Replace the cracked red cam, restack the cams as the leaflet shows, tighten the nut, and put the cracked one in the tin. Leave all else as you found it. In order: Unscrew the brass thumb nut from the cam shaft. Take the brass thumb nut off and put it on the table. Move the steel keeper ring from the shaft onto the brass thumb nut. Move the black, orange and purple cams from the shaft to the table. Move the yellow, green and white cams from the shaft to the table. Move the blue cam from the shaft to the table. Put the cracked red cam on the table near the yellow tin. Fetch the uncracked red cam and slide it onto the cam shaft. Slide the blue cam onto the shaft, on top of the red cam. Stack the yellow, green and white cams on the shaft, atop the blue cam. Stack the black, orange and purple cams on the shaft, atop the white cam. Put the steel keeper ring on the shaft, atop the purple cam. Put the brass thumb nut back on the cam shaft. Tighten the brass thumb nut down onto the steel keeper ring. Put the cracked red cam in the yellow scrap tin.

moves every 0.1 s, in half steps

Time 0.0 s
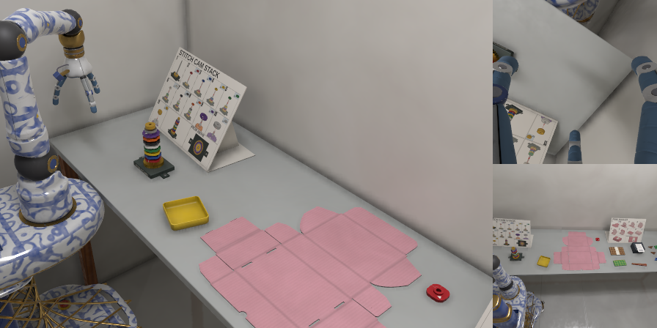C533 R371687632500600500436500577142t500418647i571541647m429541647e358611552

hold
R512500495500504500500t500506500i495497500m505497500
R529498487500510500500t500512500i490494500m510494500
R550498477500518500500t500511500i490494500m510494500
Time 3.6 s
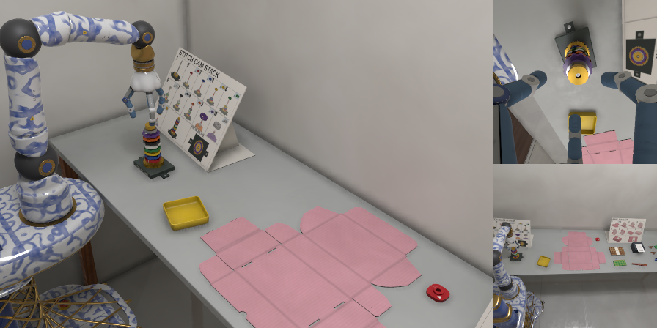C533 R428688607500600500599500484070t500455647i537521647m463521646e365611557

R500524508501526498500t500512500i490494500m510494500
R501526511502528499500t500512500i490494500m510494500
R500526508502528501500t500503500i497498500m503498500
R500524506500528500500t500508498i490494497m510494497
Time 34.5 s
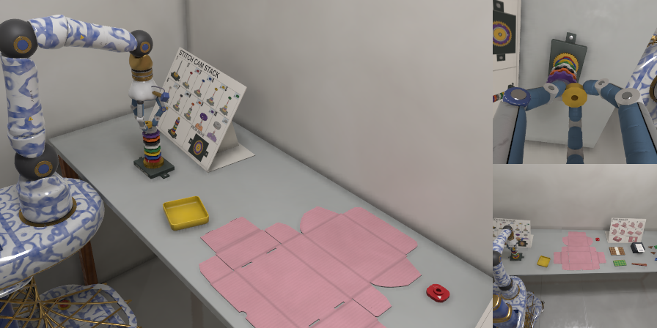C533 R427692604500600500407500463026t500479646i518510647m482511647e363611556

R485546423500534500500
R485562427500536500500
R486572432500536500500
R486578440498534499500
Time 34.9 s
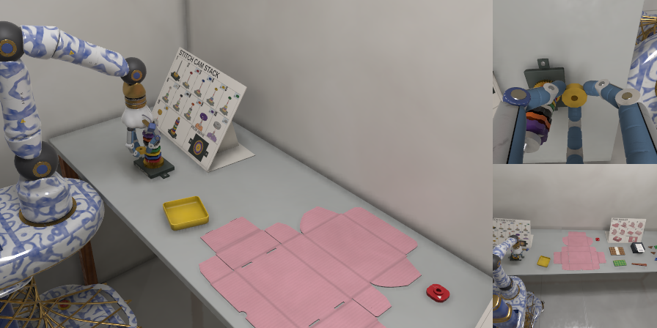C533 R424708586500600501400500493026t500479646i518511647m482510647e358611552

R486582446498534499500
R488584453498536499500
R491580460498534499500
R493566475500524500500
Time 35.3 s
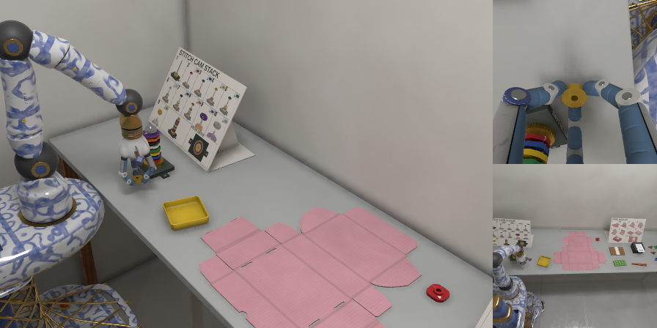C533 R421726576500600500402500518026t500479646i518511647m482510647e362611554

R497546489500514500500
R499532496498508499500
R500522500i488493494m512495495
hold
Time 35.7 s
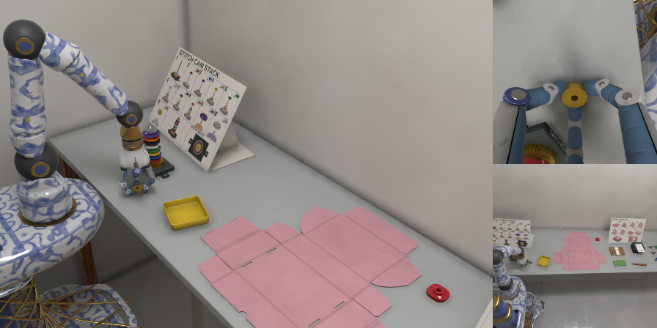C533 R421733575500600500403500523026t500479646i518510647m482510647e368612557

R500502500
hold
hold
R500498500t500504499i494497498m506497498
R500496500t500499500i499500500m501500500
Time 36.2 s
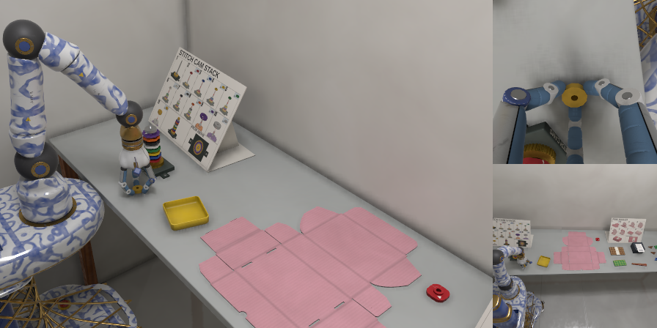C533 R421733575500600500403500523027t500478647i518510647m482511647e368612556

Ri501500500m499500500
Rt500499500i501501500m499501500
Rt500498499i502501499m498501499
Rt500497499i502501499m498501499
